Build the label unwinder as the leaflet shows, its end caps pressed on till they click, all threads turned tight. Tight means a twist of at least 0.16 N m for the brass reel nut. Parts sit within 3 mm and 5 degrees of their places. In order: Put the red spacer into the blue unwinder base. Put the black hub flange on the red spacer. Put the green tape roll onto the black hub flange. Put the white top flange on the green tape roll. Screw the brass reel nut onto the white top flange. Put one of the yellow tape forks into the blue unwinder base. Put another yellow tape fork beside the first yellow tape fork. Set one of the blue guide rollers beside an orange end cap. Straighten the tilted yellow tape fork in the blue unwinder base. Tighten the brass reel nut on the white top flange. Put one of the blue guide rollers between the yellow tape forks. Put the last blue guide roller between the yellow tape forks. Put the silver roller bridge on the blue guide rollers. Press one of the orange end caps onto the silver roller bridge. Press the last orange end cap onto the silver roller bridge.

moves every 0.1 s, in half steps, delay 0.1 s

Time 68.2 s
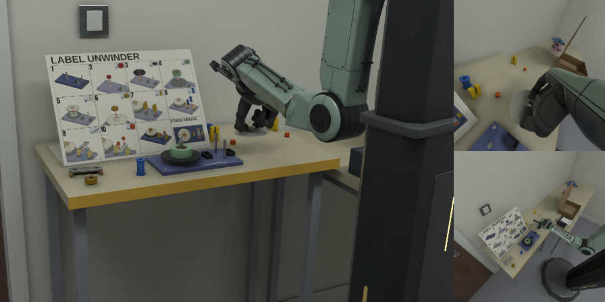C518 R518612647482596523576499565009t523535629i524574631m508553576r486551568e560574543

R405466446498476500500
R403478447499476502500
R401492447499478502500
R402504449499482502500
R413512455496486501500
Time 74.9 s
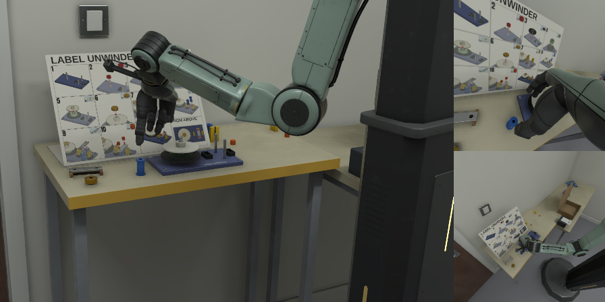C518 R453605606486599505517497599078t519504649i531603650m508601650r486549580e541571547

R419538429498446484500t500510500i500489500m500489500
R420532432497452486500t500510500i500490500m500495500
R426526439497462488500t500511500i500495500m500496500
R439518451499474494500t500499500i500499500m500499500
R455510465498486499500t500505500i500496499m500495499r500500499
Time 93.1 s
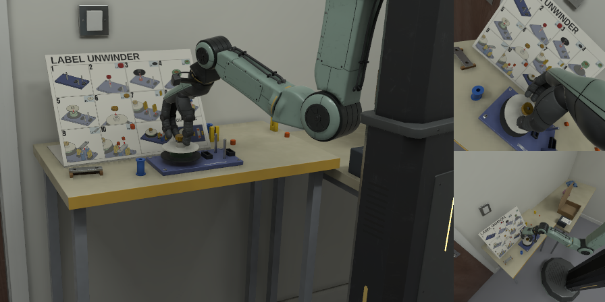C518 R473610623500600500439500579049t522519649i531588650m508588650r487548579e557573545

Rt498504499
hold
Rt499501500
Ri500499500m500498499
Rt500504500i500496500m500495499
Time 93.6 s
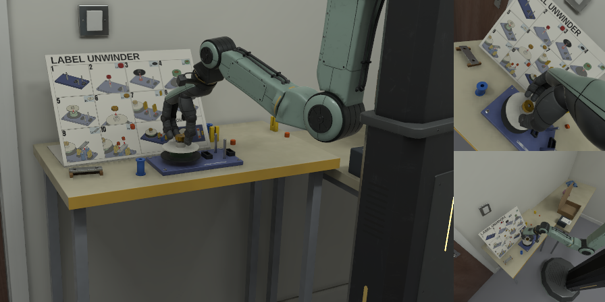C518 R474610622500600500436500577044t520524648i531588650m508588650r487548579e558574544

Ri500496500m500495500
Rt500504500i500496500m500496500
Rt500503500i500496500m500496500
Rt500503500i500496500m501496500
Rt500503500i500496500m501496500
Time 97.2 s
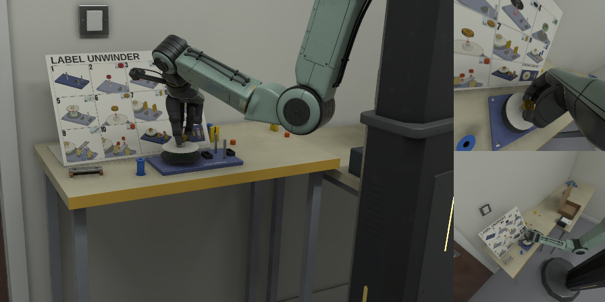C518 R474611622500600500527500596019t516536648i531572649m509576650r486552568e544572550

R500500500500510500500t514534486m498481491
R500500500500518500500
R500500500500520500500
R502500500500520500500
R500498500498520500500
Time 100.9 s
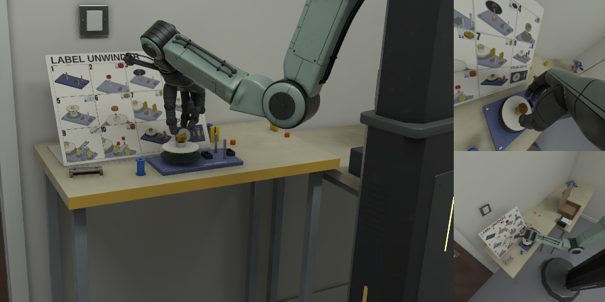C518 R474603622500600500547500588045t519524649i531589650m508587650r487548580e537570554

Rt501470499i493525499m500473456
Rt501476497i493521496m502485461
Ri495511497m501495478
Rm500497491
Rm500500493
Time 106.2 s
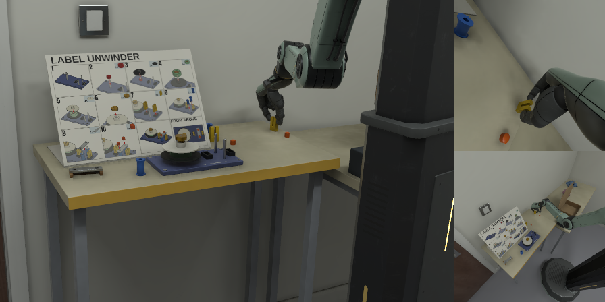C518 R541620712524596516444500583014t520533649i520581650m508552590r487548580e557558595

Rt500501500i500499500
Rt501507498i501493498m500500498r500500498
Rt501514496i501487496m500499496r500500496
R500498500t501518495i502483495
R500486500m500500496r500500496
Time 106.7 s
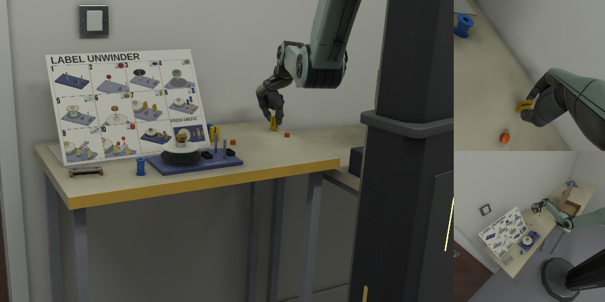C518 R541620712524596516444500583009t519536649i520578650m508552587r487548577e557558595

R501472494t502517495i503483495m500500496r500500497
R504462472m500500496r500500497
R506456449500502500500m500500496r500501497
R506454431
R503456419500502500500m500500496r500501497
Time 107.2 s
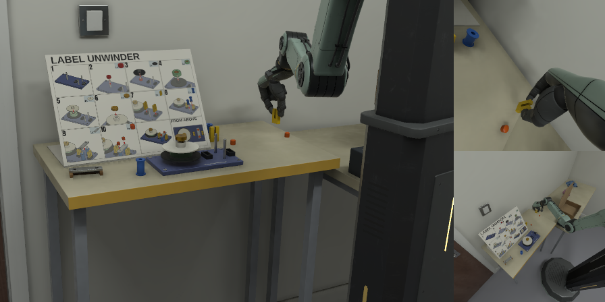C518 R542611705524596517445500583009t519537648i521578650m508552580r487549572e557561589

R499456410498504500500
R491456401m500501497r500501497
R480460396498504499500
R468466392498506499500
R454472394498506499500m500501499r500501499
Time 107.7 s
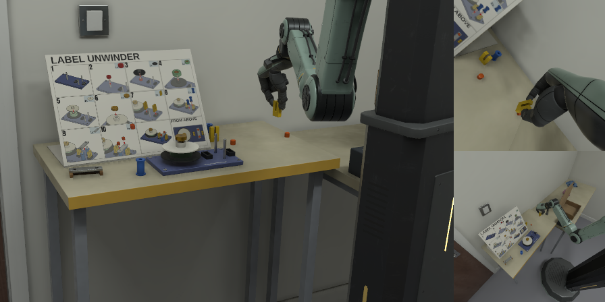C518 R540599678525596516447499585009t519537648i521578650m508553576r487551568e558570567

R441482397498506500500
R430494402498506500500
R421504410496506499500
R413516418496506499500
R408526425498504500500
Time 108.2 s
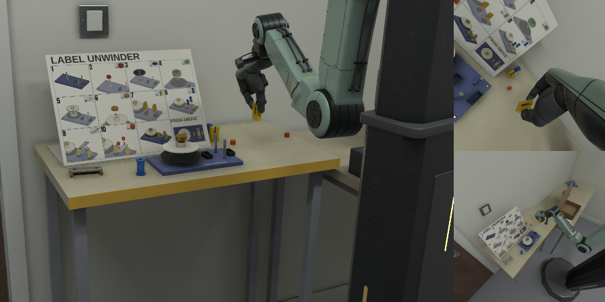C518 R522596651526595514452500588010t519537648i521578650m508554575r487551567e559573548

R406534432498504500500
R405540438499504502500
R414544448
R428544457498502500500
R446538470
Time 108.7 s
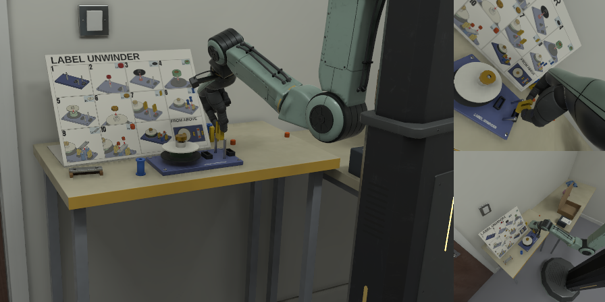C518 R497607635527595513456500590010t519537648i521578650m508554575r487551567e559574544

R463530482
R479520491t503517495
hold
R500500498
R502500500500500502500
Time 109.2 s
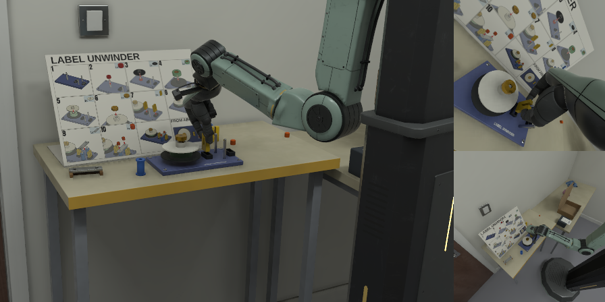C518 R490612631527596513456500590010t520537648i521578650m508554575r487551567e557573545

R500500500
hold
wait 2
R502500500
R503502497
R503504497501498498500
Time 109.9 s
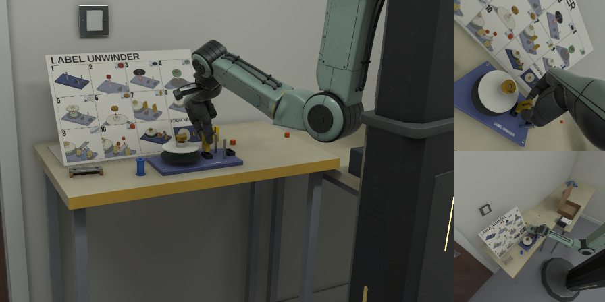C518 R490613631526596513456500590010t520537648i521578650m508554575r487551567e557574544

R503504497
R501506498
R500508498502500500500
R500508500
R500508500
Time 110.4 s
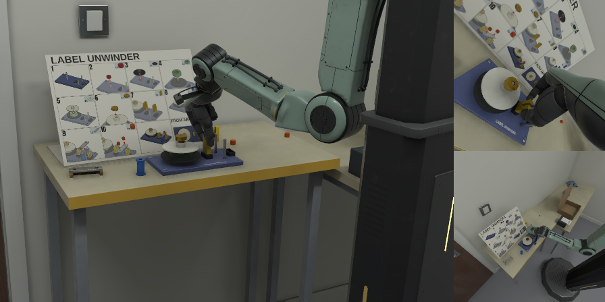C518 R491614630527595514455499589010t520537648i521578650m508554575r487551567e558574543

R500508500
R500510500
R500510500
R500508500
R500506500
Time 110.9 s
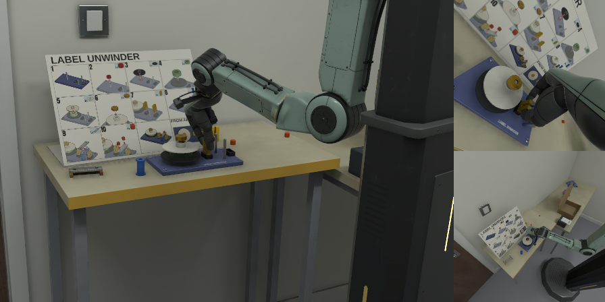C518 R491617630527595514455499590010t520537648i521578650m508554575r487551567e559574543

hold
hold
Rt502513497i501487497
Rt501504499i501496499
Rt500499500i501500500
Ri500501500
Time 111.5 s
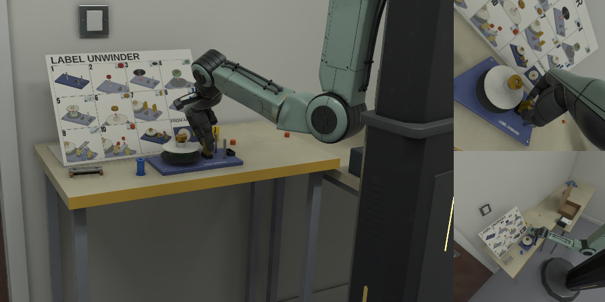C518 R491617630527595514455499589011t520536649i521578650m508554575r487551567e559574543

Rt500499500
Ri499501500
Rt500497500i500503500
Rt500492500i499507500m500499504r500499503
Rt500492500m500499507r500499506
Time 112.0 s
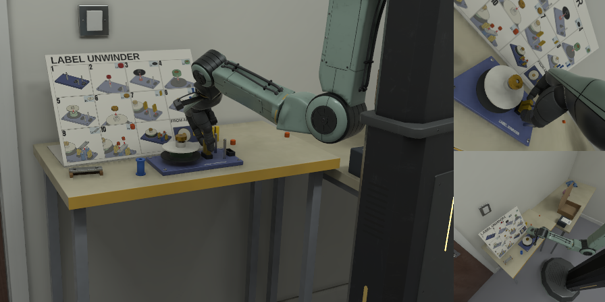C518 R491617630527595514455499589014t520534649i520581650m508554575r487551567e559574543

Ri499503500m500500507r500499506
Rm500500507r500499507
Rm500500503r500499506
R500496500m500500503r500499505
R500484500m500500503
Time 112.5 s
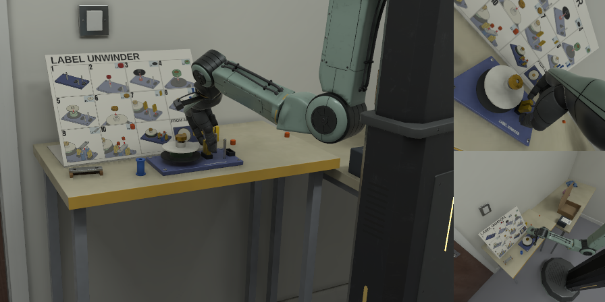C518 R491617630527595514455499589024t519526649i519587650m508553585r487549577e559574543

R500470502
R505464511499500502500m500500502
R510464526495500505500m500500502
R522462548493498512500
R532462566490498519500
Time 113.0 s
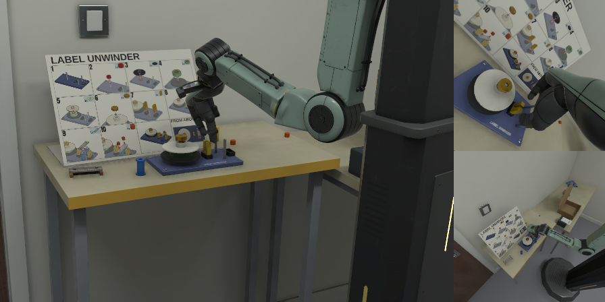C518 R492610633525596513455500589024t519526649i519587650m508552589r487549580e557574545

R536480574487500524500
R533496579486500528500
R529508581485498530500
R522514593483498533500
R517520605482498535500
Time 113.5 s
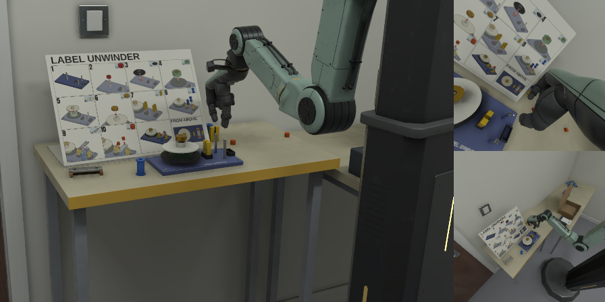C518 R499606652502600500454501589024t519526649i519587650m508552589r487549580e555572554

R513518606483500533500
R508514597488500527500
R503512573494500518500
R499510549498502509500
R498506525
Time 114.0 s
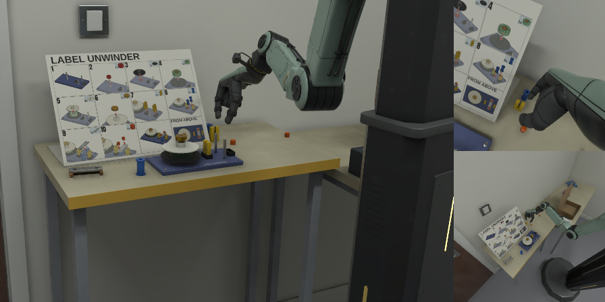C518 R501610678475596486452501588024t519526649i519587650m508552589r487549580e553566578

hold
R498500499
R498500499500500500500
hold
hold
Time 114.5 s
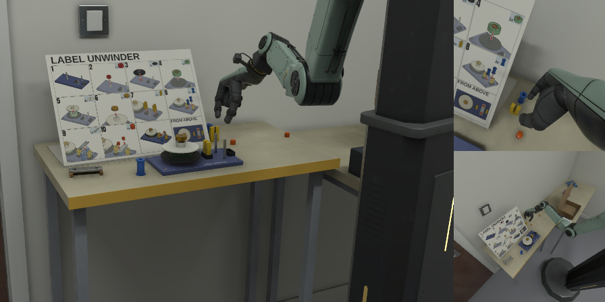C518 R501611681474595486453500588024t519526649i519587650m508552589r487549580e553565581

R492512494t500501500i500498500
R483522490t500505500i501494500
R478530487502498500500
R478532487t500505500i500495500
R483528488t500502500
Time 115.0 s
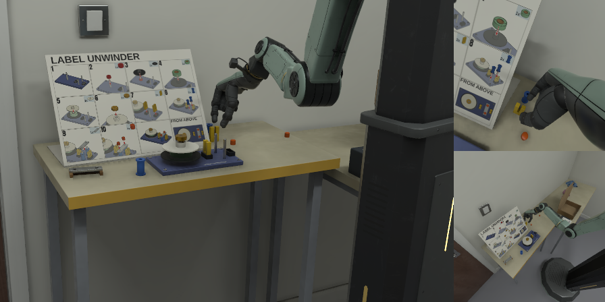C518 R498615680474596486452500588018t520530649i520582650m508552589r487549580e552565580

R488520491t500507498i501492498m500500498r500500498
R493510496t500501500i500499500m499500500r500499500
Ri500502500
Rm500500501r500500501
hold
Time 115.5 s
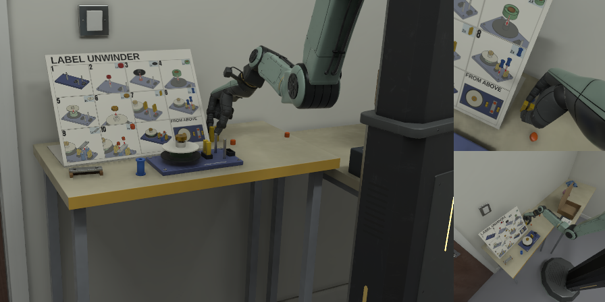C518 R495620678474596486452500588013t520533648i521578650m508552589r487548579e551566578

Rt500502500i500499500
Rt500505500i500496500
Rt500505500
Rt500505500i500496500
Rt500504500i500496500
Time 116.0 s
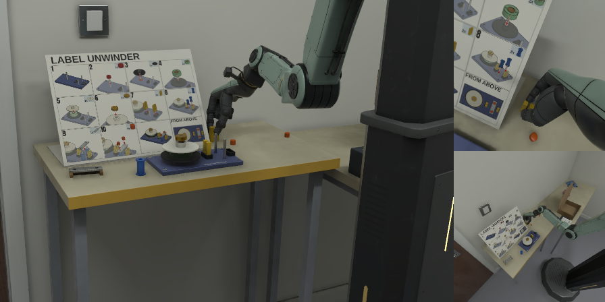C518 R495620678474596486452500588007t520537649i521576650m508552589r487548580e551566578

Rt500504500i501496500
Rt500504500i501496500
Rt500504500i501496500
Rt500504500i500496500
Rt500502499i500498499
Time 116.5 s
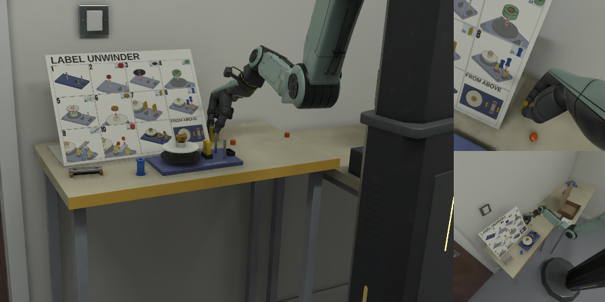C518 R495620678474596486452500588000t520542649i522571650m508552589r487548580e551566578

Rt500506498i500495498m500500498r500500498
R500502500t500509497i501491497m500500496r500500496
R500500500t501509497
R501488498t501510497i501491497m500500496r500500496
R503478493500504500500m500500496r500500497
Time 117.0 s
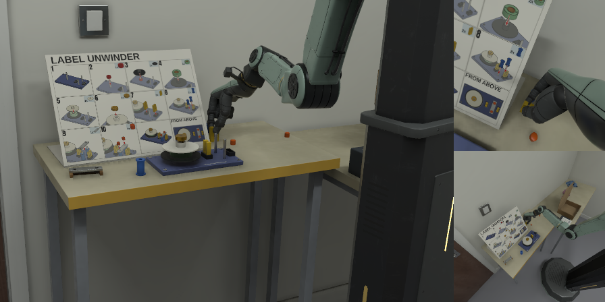C518 R495620678474596486452500588000t519544648i521570650m508553586r487548576e551566578

R511478479500518500500m500500496r500500497
R519480460500532500500m500500496r500501497
R523482451500544500500
R521482452500552500500m500500496r500501497
R520484456498556500500
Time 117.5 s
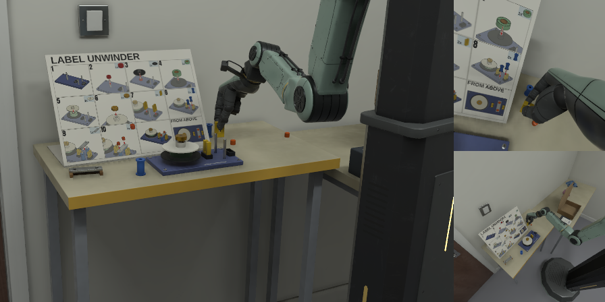C518 R499614670471596494478499597000t519544648i521570650m508553580r487550571e554570566

R520484462498556500500m500501497r500501497
R516484465500554498500
R514484464500554498500
R511486460500556500500
R508494457500556500500
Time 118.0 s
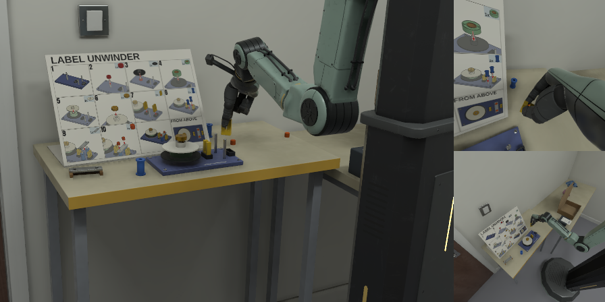C518 R504609660472596509530500596000t519544648i521570650m508554576r487551568e556573551

R504498456500558498500
R501504452498560499500
R500510449498560499500
R501514444498558499500
R501514444498550499500
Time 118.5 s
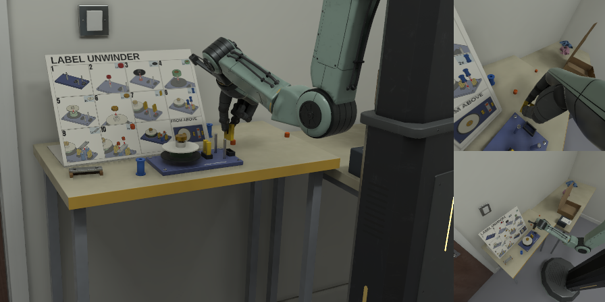C518 R506610647481595523576499565000t519544648i521570650m508554576r487551568e554573549

R503512452498534499500
R502512467498518499500
R503508485
hold
R500500500498500500500
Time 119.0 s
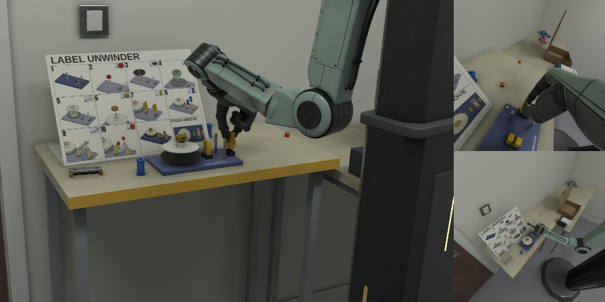C518 R507612638487596526588499547000t519544648i521570650m508554576r487551568e552573549

hold
hold
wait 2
R498502500502498500500
R496506499504494499500
R498508499506492499500
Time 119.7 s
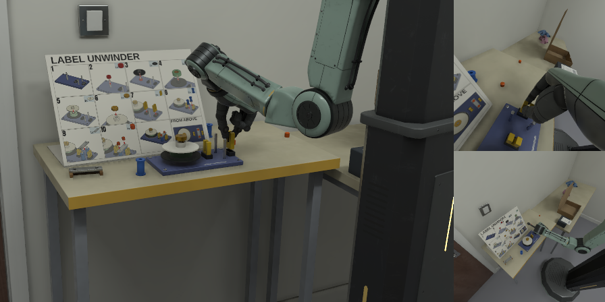C518 R506612638487596526588499548000t519544648i521570650m508554576r487551568e552573549

R500508498
R500508500502498500500
R500508502
R500510500
R500512500
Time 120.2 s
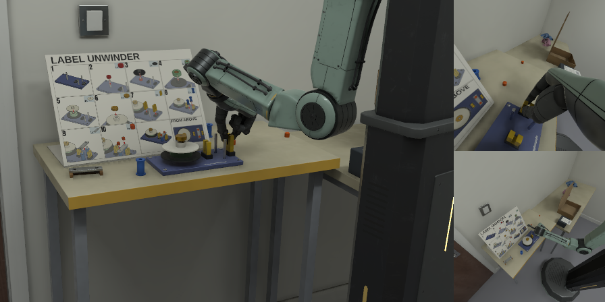C518 R506614638486595528586497551000t519544648i521570650m508554576r487551568e554573547

R500514500
R500514500
R500516500
hold
hold
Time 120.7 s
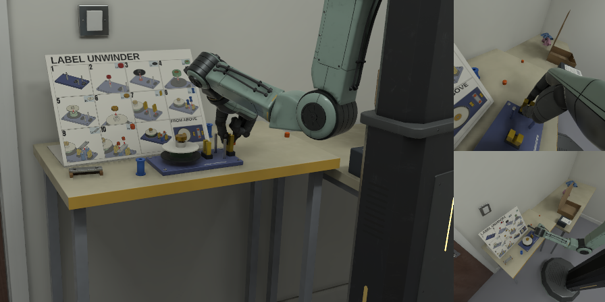C518 R506616638486595528586497551000t519544648i521570650m508554576r487551568e554573547

R500500500500500500500
hold
R499502502
hold
hold
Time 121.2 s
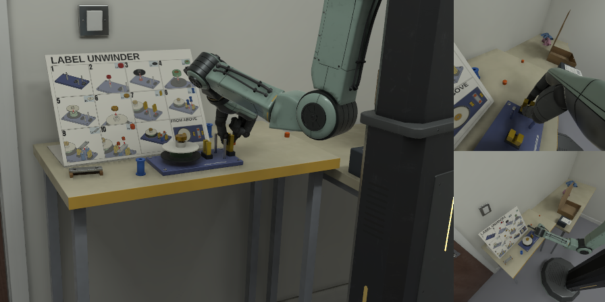C518 R506616638486595529586497551000t519544648i521570650m508554576r487551568e554573547

hold
R500500500
hold
hold
Rt502509497r500501500
Rt502506498i501494498
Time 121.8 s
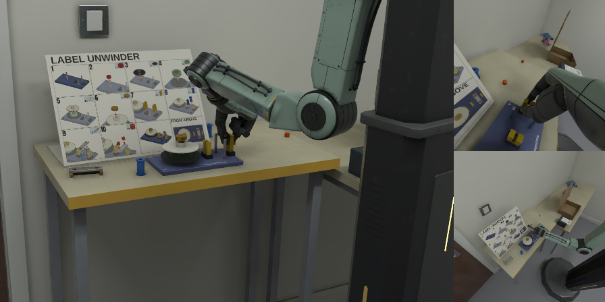C518 R506616638486595528586497551000t519544648i521570650m508554576r487551568e554573547

Rt500501500i500499500r500499500
Rt499500500i500501500r500499500
Rt500499500
Ri500501500
Rt501499500i500501500
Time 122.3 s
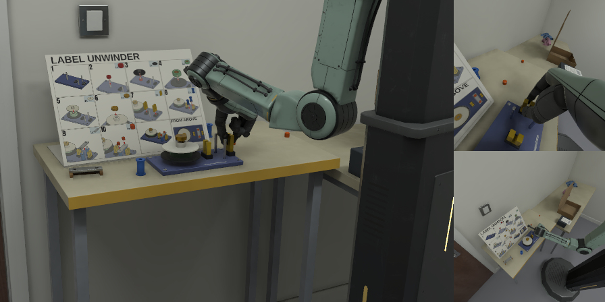C518 R506616638486595528586497551001t519543648i521571650m508554576r487550568e554573547

Rt500496500i499504500
Rt500491500i499508500m500498504r500499504
Rt500489500i499510500m500497505r500499506
Rt500489500i499510500m500499508r500498508
Ri499506500m500500506r500499507
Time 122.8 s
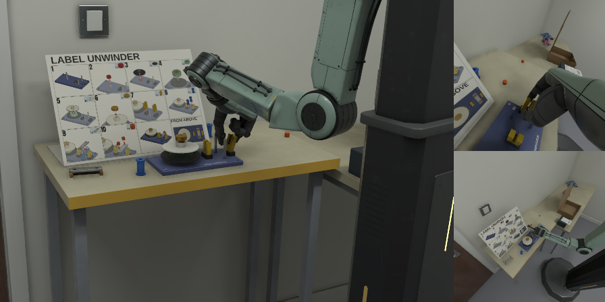C518 R506616638486595528586497551012t519534648i521579650m508552580r487549571e554573547

Rr500500505
Rm500500503r500500503
hold
R500498500m500500503r500500501
R500490500
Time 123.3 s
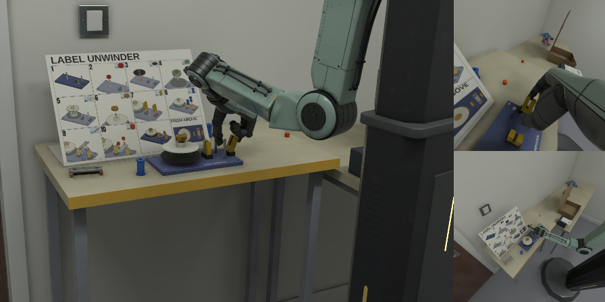C518 R506616638486595528586497551022t519527648i520586650m508551587r487548579e554573547

R501476504m499501502
R500460510498494500500
R497452523498486499500
R493460549500474498500
R488476573500462500500
